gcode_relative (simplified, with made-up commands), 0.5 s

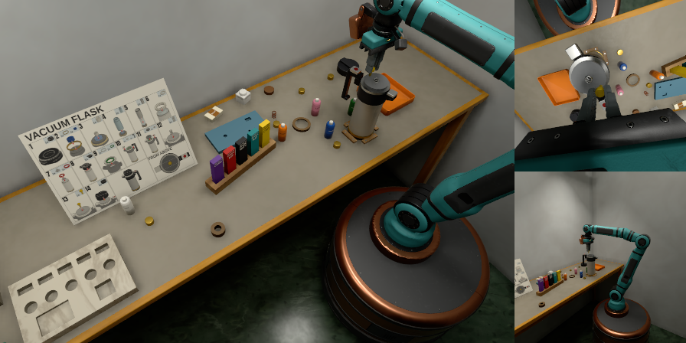R 375 97 286, 0 1 -100, -8 100 1, 16. Camera -294 839 1017, 53 -28 -80, -46 -89 1

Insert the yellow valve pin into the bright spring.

G91 G1 X-5.6 Y-13.1 Z-5.8 A0.1 B0.0 C1.0 S11.8
